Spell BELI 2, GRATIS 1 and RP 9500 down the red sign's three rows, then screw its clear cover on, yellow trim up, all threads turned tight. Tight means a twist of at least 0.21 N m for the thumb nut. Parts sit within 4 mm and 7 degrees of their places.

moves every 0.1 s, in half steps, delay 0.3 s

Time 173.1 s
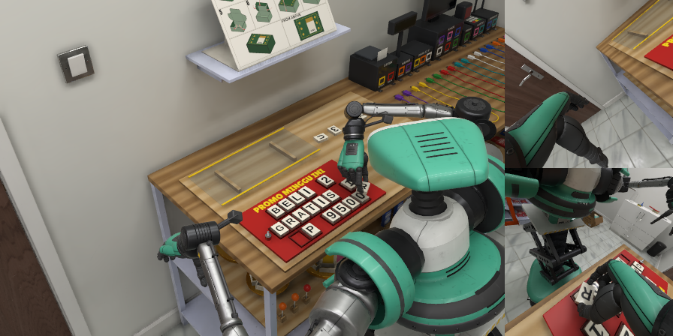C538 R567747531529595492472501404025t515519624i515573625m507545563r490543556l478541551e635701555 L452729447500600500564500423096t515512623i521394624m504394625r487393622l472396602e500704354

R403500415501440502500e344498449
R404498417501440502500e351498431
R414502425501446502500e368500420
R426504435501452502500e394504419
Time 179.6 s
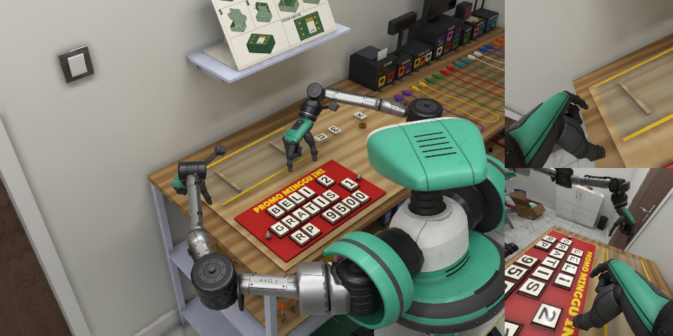C538 R530744566512594469410497457055t515499624i515594625m506543574r490540566l479539559e619701555 L449744536524595520563500423054t515500625i515406625m506456574r490460566l478461560e473712428

R513498600500574500500 L497518512503500501500e502502510
R513498598500576500500 L499510503
R514498595500576500500
R512506587500568500500 L499502498
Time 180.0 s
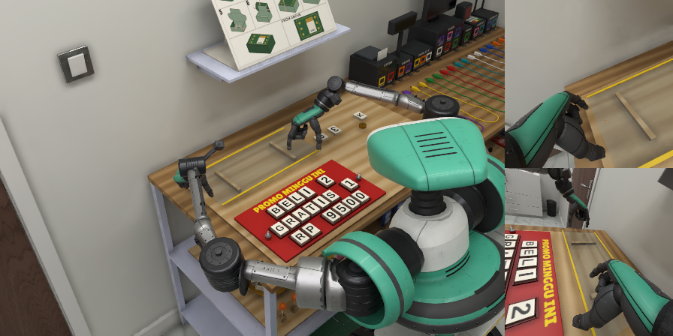C538 R532744585496594466400498505055t515499624i515594625m506543574r490540566l479539559e627700555 L449749546526594522564501423054t515500625i515406625m506456574r490460566l478461560e475714435

R510512577500560500500
R506522561502548499500 L500500500
R502530543502534499500
R500528524502520499500e487498501
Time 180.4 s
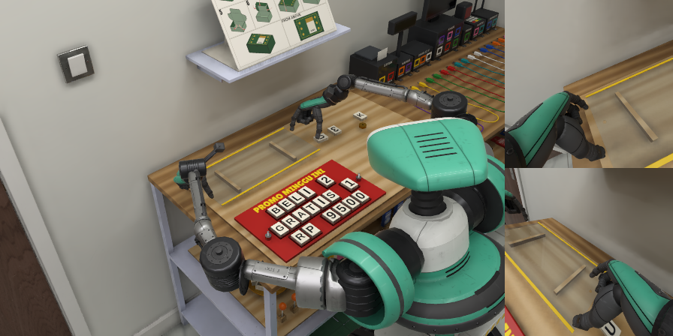C538 R534745608477594473421498561055t515499624i515594625m506543574r490540566l479539559e631697555 L449750546525594523563502423054t515500625i515406625m506456574r490460566l478461560e475714435

R500522509e493496499
R501510502502502499500e499496498
R500504500
R499502498
